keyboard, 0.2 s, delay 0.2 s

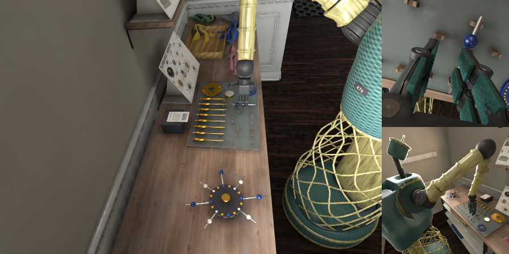R 175 901 975, -1 100 -1, 15 1 99, 29. Camera 966, -9 73 67, 99 13 0

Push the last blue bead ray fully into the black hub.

> d1 w3
